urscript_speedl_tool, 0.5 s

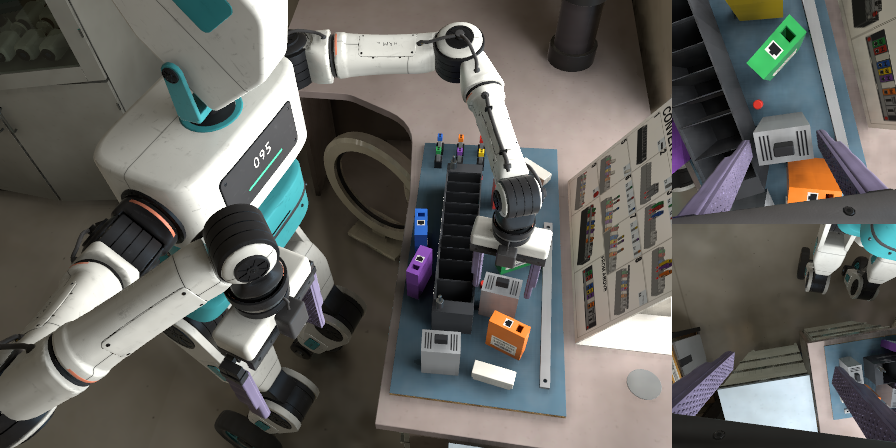R -146 726 352, 0 100 0, 48 0 88, 128. L 200 1029 635, 0 100 0, 94 0 -35, 85. Base. Camera 1138, -9 78 62, 99 11 0

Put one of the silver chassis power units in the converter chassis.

speedl(in_tool([0.000, 0.000, 0.000, 0.00, 0.00, 0.00]), a=5) # right
rq_move(0) # right
speedl(in_tool([-0.001, 0.000, 0.003, 0.00, 0.00, 0.00]), a=5) # left
rq_move(144) # left
set_base([0.000, 0.000, 0.000])
